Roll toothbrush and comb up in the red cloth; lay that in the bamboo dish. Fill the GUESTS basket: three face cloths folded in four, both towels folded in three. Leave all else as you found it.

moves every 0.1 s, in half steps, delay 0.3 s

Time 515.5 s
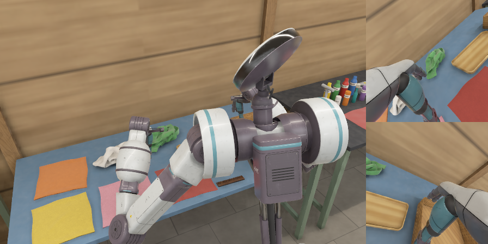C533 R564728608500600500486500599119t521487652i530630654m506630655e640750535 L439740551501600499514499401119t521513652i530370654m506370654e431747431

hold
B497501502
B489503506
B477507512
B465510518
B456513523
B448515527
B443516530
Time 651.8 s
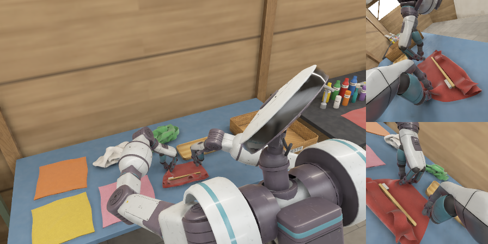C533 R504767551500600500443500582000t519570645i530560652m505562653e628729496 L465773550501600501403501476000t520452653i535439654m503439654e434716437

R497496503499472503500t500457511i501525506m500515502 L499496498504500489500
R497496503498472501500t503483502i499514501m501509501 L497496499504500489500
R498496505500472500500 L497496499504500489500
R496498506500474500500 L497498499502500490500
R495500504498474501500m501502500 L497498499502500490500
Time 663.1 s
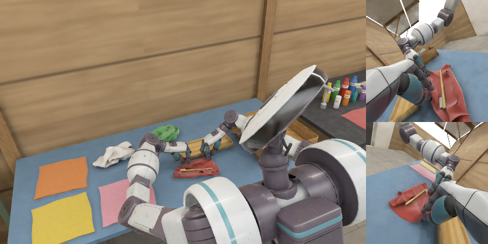C533 R519767567481598492409480465000t520550654i531564655m506562654e627719504 L489768557534593514411537472000t520451653i535439654m503439654e442728434

hold
hold
hold
hold
hold
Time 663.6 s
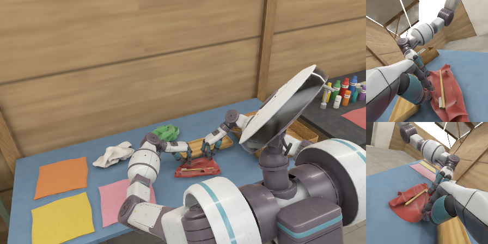C533 R520767567481598492409480465000t520550654i531564655m506562654e628718504 L490768557535593514411537472000t520451653i535439654m503439654e442727435

hold
hold
hold
hold
hold
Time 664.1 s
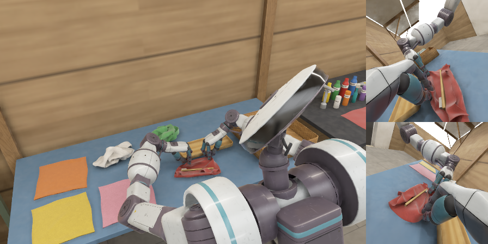C533 R520767567481598492409480465000t520550654i531564655m506562654e628718504 L490768557535593515411537472000t520451653i535439654m503439654e442727435

hold
hold
hold
hold
hold
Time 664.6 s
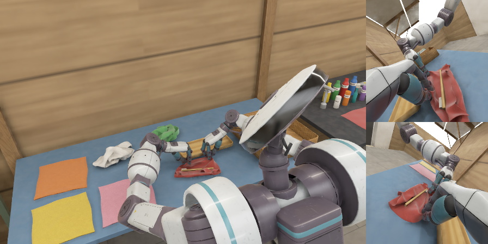C533 R520767567481598492409480465000t520550654i531564655m506562654e628718504 L490768557535593515411537472000t520451653i535439654m503439654e442727435

hold
hold
hold
hold
hold
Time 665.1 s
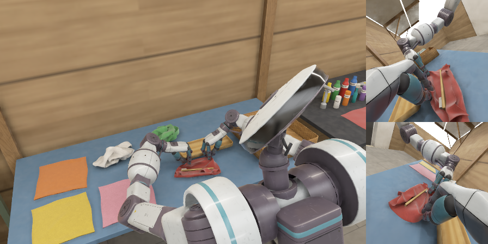C533 R520767567481598492409480465000t520550654i531564655m506562654e628718504 L490768557535593515411537472000t520451653i535439654m503439654e442727435

hold
hold
hold
hold
hold
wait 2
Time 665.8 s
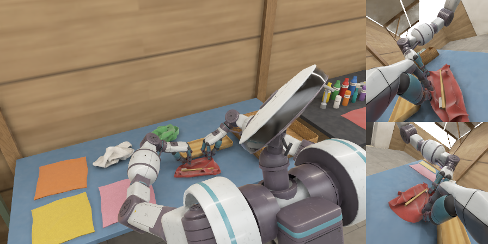C533 R520767567481598492409480465000t520550654i531564655m506562654e628718504 L490768557535593515411537472000t520451653i535439654m503439654e442727435

hold
hold
hold
hold
hold
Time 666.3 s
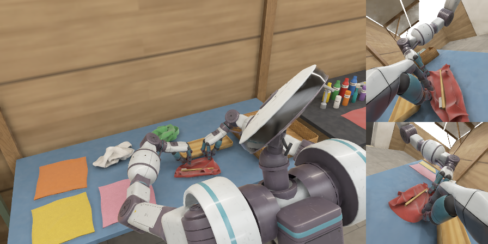C533 R520767567481598492409480465000t520550654i531564655m506562654e628718504 L490768557535593515411537472000t520451653i535439654m503439654e442727435

hold
hold
hold
hold
hold
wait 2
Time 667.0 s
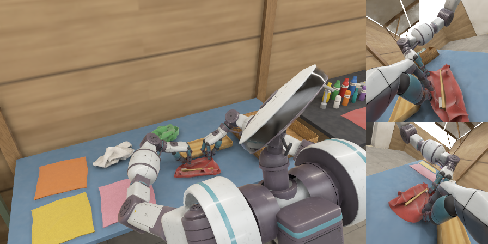C533 R520767567481598492409480465000t520550654i531564655m506562654e628718504 L490768557535593515411537472000t520451653i535439654m503439654e442727435

hold
hold
hold
R508500503 L509500505499498503500
R517500508 L518500507498498505500
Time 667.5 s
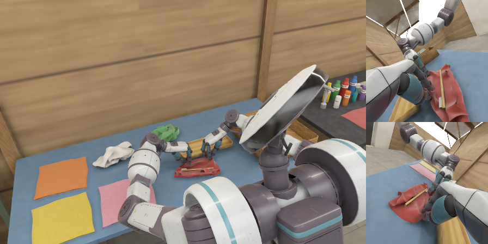C533 R520767567481598492409480465000t520550654i531564655m506562654e628718504 L490768557535593515411537472000t520451653i535439654m503439654e442727435

R525500513 L528498509496498506500
R530500513501500497500 L532500512495496509500
R532500514 L535500515495496509500
R533500516 L537498514497498508500
R535500515 L537498514497498508500
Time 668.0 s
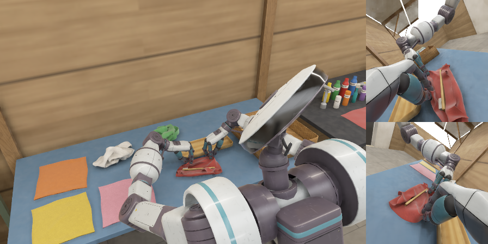C533 R523767569481598492409480465000t520550654i531564655m506562654e629718504 L493768558532594513411534471000t520451653i535439654m503439654e443727436

R535498515501502497500 L535498515497496508500
R533496516 L537498514496496506500
R533496516 L539498514496498506500
R535496515 L535498515496498506500
R535496515502500499500e517486504 L535498515
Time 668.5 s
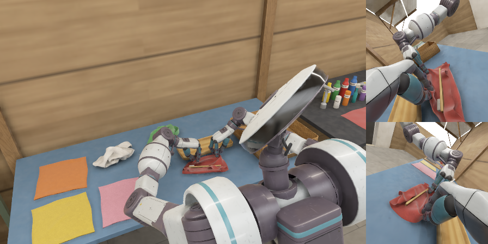C533 R532767573483598493408482465000t520551654i531564655m506562654e633716503 L502768562524597511409526467000t520451653i535439654m503439655e448725441

R535496515 L536498513499500503500
R535494515 L534496513
R532488514 L532490514e512490517
R530480513 L529484511
R525476513 L526476510
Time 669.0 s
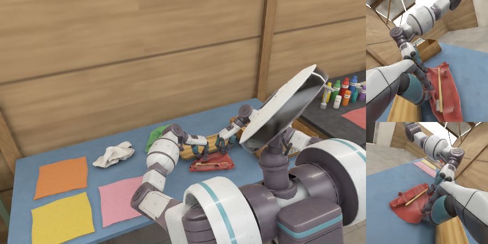C533 R542766577484598494408482465000t520551654i531564655m506562654e637714504 L512767566519598508409521465000t520451653i535439654m503439655e454723447

R522472510 L523470507
R515468504499500498500 L515468504500498500500
R509464500 L508464499
R505464496501500497500 L504462494
R504466489 L504464489
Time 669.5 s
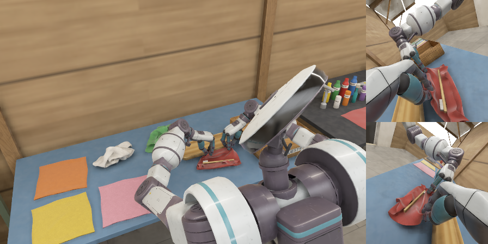C533 R549761581484598494408482465000t520551654i531564655m506562654e640711504 L520762569519598508409521465000t520451653i535439654m503439655e457720451

R505466487502500495500 L506466484
R507466486502500495500e522480501 L508466483
R506468484502500495500 L508470483
R506474484500500496500 L506476484
R505482487500500496500 L503482488
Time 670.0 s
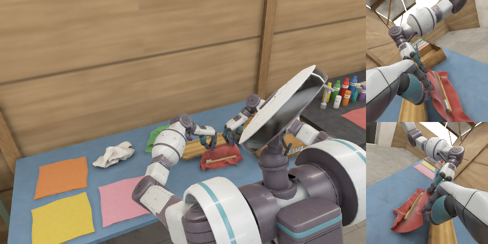C533 R551751579486599495407485465000t520551654i531564655m506562654e644708504 L522752567519598508409521464000t520451653i535439654m503439655e454718451

R503486492 L503486492
hold
L501498497
hold
hold
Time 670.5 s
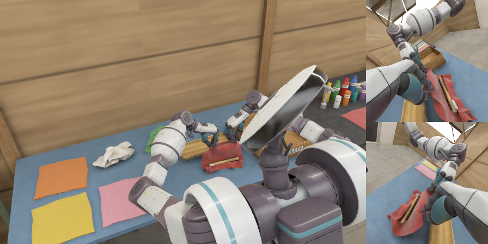C533 R553745575490599496407490465000t520551654i531564655m506562654e649704504 L524746564519598508409521464000t520451653i535439654m503439655e451718449

hold
hold
hold
hold
hold
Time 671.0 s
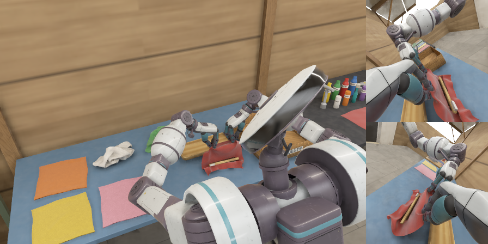C533 R553745575490599496407489465000t520551654i531564655m506562654e649704504 L524746563519598508409521465000t520451653i535439654m503439655e451718449

hold
hold
hold
hold
hold
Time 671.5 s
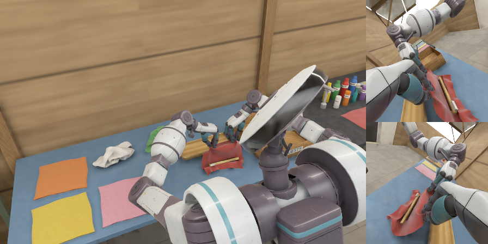C533 R553745575490599496407489465000t520551654i531564655m506562654e649704504 L524746563519598508409521465000t520451653i535439654m503439655e451718449

hold
hold
hold
hold
hold
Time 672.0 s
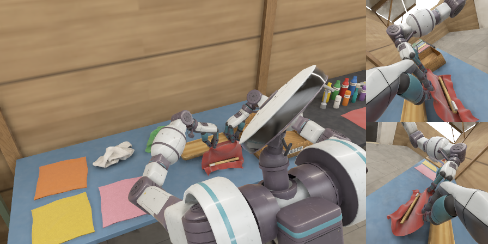C533 R553745575490599496407489465000t520551654i531564655m506562654e649704504 L524746563519598508409521465000t520451653i535439654m503439655e451718449

hold
hold
hold
hold
hold
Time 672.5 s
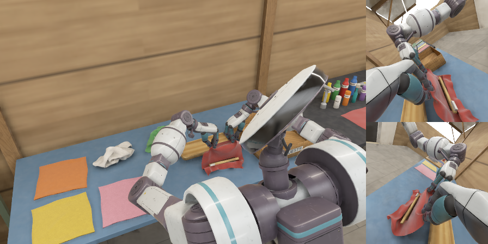C533 R553745575490599496407489465000t520551654i531564655m506562654e649704504 L524746563519598508409521465000t520451653i535439654m503439655e451718449

hold
hold
hold
hold
hold
hold
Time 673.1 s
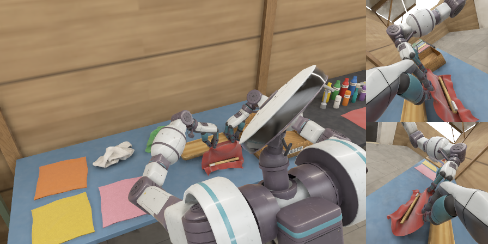C533 R553745575490599496407489465000t520551654i531564655m506562654e649704504 L524746563519598508409521465000t520451653i535439654m503439655e451718449

hold
hold
hold
hold
hold
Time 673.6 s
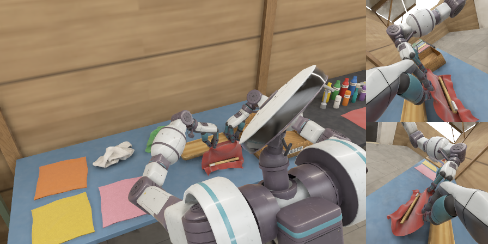C533 R553745575490599496407489465000t520551654i531564655m506562654e649704504 L524746563519598508409521465000t520451653i535439654m503439655e451718449

hold
hold
hold
hold
hold
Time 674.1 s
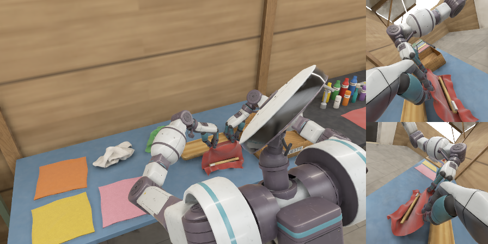C533 R553745575490599496407489465000t520551654i531564655m506562654e649704504 L524746563519598508409521465000t520451653i535439654m503439655e451718449

hold
hold
hold
hold
hold
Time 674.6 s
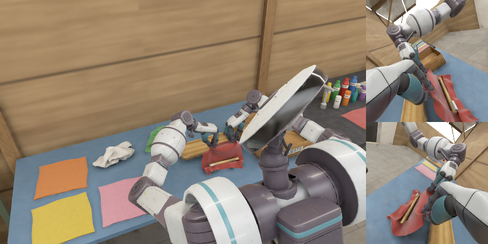C533 R553745575490599496407489465000t520551654i531564655m506562654e649704504 L524746563519598508409521465000t520451653i535439654m503439655e451718449

hold
hold
hold
hold
hold
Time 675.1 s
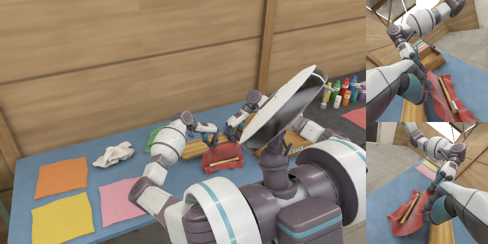C533 R553745575490599496407489465000t520551654i531564655m506562654e649704504 L524746563519598508409521465000t520451653i535439654m503439655e451718449

hold
hold
hold
hold
hold
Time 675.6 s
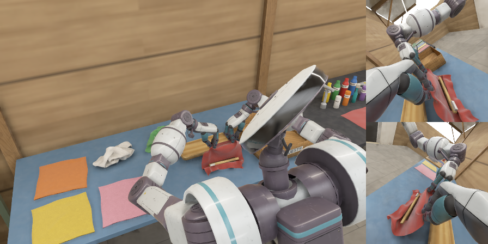C533 R553745575490599496407489465000t520551654i531564655m506562654e649704504 L524746563519598508409521465000t520451653i535439654m503439655e451718449

hold
hold
hold
hold
hold
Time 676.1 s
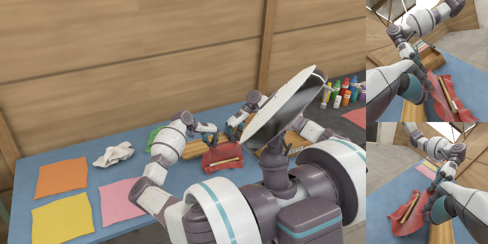C533 R553745575490599496407489465000t520551654i531564655m506562654e649704504 L524746563519598508409521465000t520451653i535439654m503439655e451718449

hold
hold
hold
hold
hold
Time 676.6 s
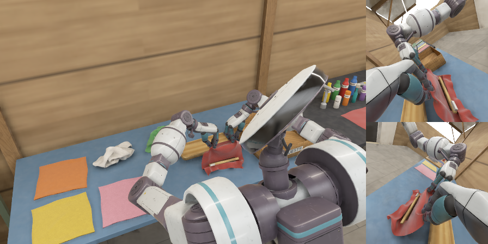C533 R553745575490599496407489465000t520551654i531564655m506562654e649704504 L524746563519598508409521465000t520451653i535439654m503439655e451718449

hold
hold
hold
hold
hold
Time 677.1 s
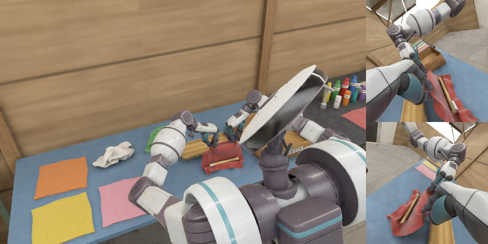C533 R553745575490599496407489465000t520551654i531564655m506562654e649704504 L524746563519598508409521465000t520451653i535439654m503439655e451718449

hold
hold
hold
hold
hold
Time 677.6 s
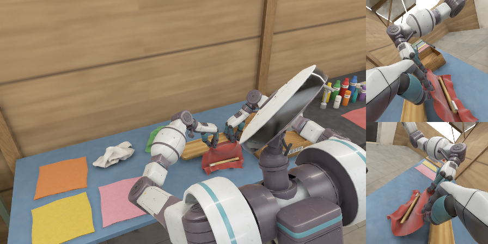C533 R553745575490599496407489465000t520551654i531564655m506562654e649704504 L524746563519598508409521465000t520451653i535439654m503439655e451718449

hold
hold
hold
R501494497 L499494498
R502488495501500497500 L500488496499500503500
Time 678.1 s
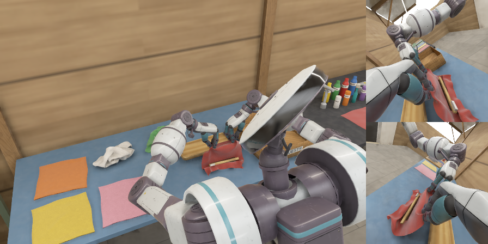C533 R553745575490599496407489465000t520551654i531564655m506562654e649704504 L524746563519598508409521465000t520451653i535439654m503439655e451718449

R504482494 L502482495499498503500
R503478492501500497500 L503480492499498503500
R503476492501500497500 L502478490499498503500e487486501
R503476492501500497500 L501476493498498501500
R503476492 L499476494498498501500
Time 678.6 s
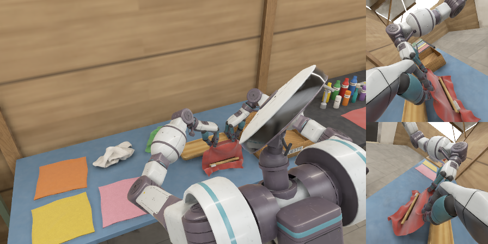C533 R553742574491600496407491465000t520551654i531564655m506562654e650704504 L524743562518598508409520464000t520451653i535439654m503439655e450717450

R504476494501500497500 L502476495499498503500
R503474497 L501472497499498503500
R501472497 L501472497
R502474499 L499474498
R503474501 L499474498
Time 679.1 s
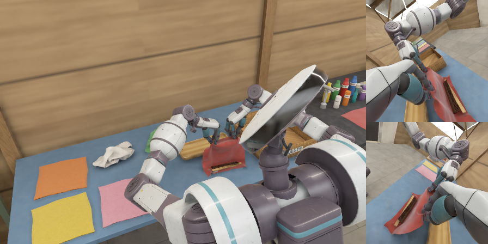C533 R554735572493600498407493464000t520551654i531564655m506562655e652701504 L525736561516598507409517462000t520451653i535439654m503439655e448714450

R501474502 L499472498
R501474502 L498472501
R500472500 L498474501
R501472502 L500474500
R501474502e501484506 L500474500
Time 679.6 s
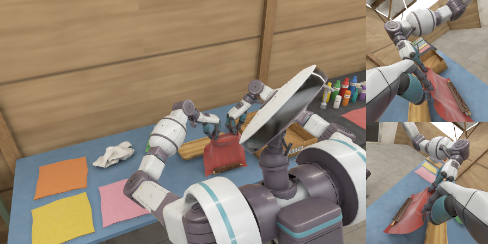C533 R554728572493600497407493464000t520551654i531564655m506562655e652699505 L525729560516599507409517462000t520451653i535439654m503439655e447711451

R501474502e501484506 L498474501
R499472503e498486505 L498474501
R498474501 L498474501
R498474501 L497474503
R499474503 L497476503
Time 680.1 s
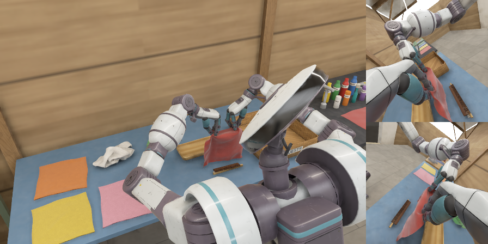C533 R554721572494600498407493464000t520551654i531564655m506562655e652695506 L525722560516599507409517462000t520451653i535439654m503439655e447708453

R500474504 L497476503
R499478503 L499478503
R499486503 L498484501
R499488503 L498488501
hold
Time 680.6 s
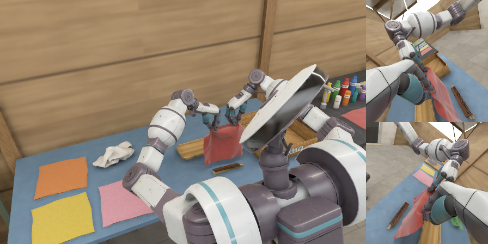C533 R553714573493600498407493464000t520551654i531564655m506562655e651693508 L525715561516599507409517462000t520451653i535439654m503439655e447704454

hold
hold
hold
hold
hold
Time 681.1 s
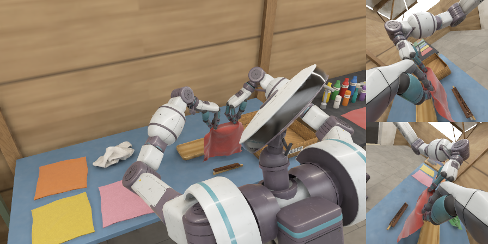C533 R553712573494600497407493464000t520551654i531564655m506562655e650692509 L524713561516599507409517462000t520451653i535439654m503439655e447703455

hold
hold
hold
hold
hold
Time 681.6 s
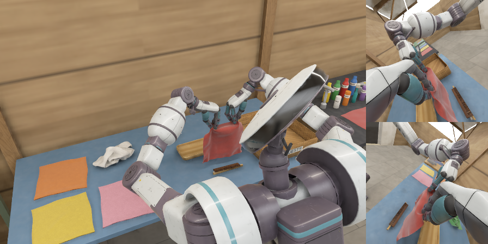C533 R553712573494600497407493464000t520551654i531564655m506562654e650692509 L524713561516599507409517462000t520451653i535439654m503439655e447703455

R494496492 L492496491
R485492480 L484492479498500501500
R478490470500498500500 L477488468
R473488464 L473488464499500503500e464498479
R472488460500498500500 L470488461e460498474
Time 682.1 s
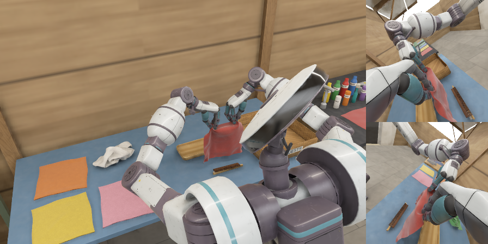C533 R552712572494600497407493464000t520551654i531564655m506562655e650692508 L523713560516599507409517462000t520451653i535439654m503439655e446703455

R471488458 L471486458
R471488458500498500500e500496500 L470488456498500501500
R470490456e500496500 L470490456
R470490456500498500500 L472490456496500502500
R472492456 L471492454
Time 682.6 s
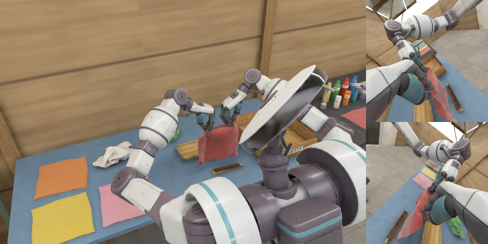C533 R545708561494600498407493463000t520551654i531564655m506562654e650693508 L516709550514599507409516462000t520451653i535439654m503439655e437703448

R472494456 L472494456499500503500
R471496454 L472494456
R473498453 L471496454
R473500453 L473498453
R473500453 L473500453
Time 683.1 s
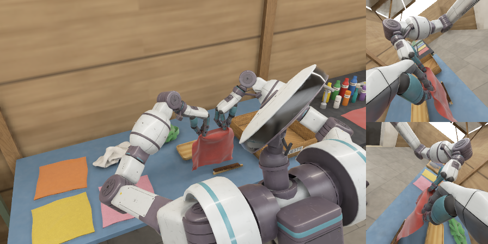C533 R537706550494600498408494462000t520551654i531564655m506562654e650693508 L508707537513599506409514461000t520451653i535439654m503439655e428705439

R473502453 L473500453
R475502452 L473502453
R474502450 L475502454
R475502452500498500500e496502502 L475502454
R476502451 L475502452
